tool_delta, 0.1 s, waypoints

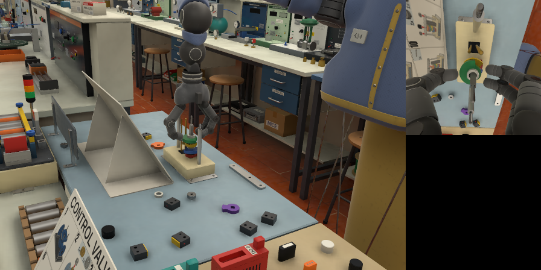R -22 457 1140, 1 100 0, 87 -1 49, 51, tips 0 -42 160, 15 33 160, -15 32 160. Base. Camera 567, 1 37 93, 100 -3 0

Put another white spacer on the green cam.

R500500499501500501479t500511498i500499500m500500500 B500500500
